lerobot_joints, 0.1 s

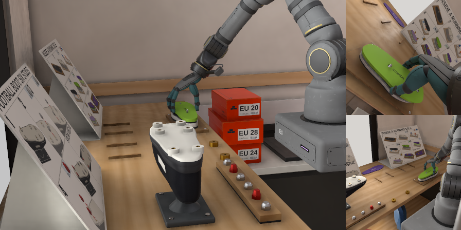R joints 61 28 8 109 54 32 -99, 392 -309 51, -1 -2 -100, 100 0 -1, 63, tips 13 2 105, 17 77 105, 3 80 105. Torso joints 506. Base. Camera 667 1180 396, -15 -96 -23, -99 16 -3
{"j1.pos": 61.2, "j2.pos": 28.3, "j3.pos": 7.8, "j4.pos": 108.5, "j5.pos": 53.8, "j6.pos": 31.5, "j7.pos": -99.5, "grip.pos": 78, "thumb_x.pos": 13.0, "thumb_y.pos": 2.5, "thumb_z.pos": 104.6, "index_x.pos": 17.1, "index_y.pos": 76.7, "index_z.pos": 105.5, "middle_x.pos": 3.5, "middle_y.pos": 79.5, "middle_z.pos": 105.5, "t1.pos": 505.8, "forward.pos": 0.0, "left.pos": 0.0, "turn_left.pos": 0.0}

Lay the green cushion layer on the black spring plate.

{"j1.pos": 61.6, "j2.pos": 28.2, "j3.pos": 7.9, "j4.pos": 108.7, "j5.pos": 54.0, "j6.pos": 31.7, "j7.pos": -99.8, "grip.pos": 60, "thumb_x.pos": 14.3, "thumb_y.pos": 22.5, "thumb_z.pos": 103.6, "index_x.pos": 16.8, "index_y.pos": 63.8, "index_z.pos": 105.5, "middle_x.pos": 3.5, "middle_y.pos": 72.8, "middle_z.pos": 105.1, "t1.pos": 505.8, "forward.pos": 0.1, "left.pos": -0.1, "turn_left.pos": 0.0}
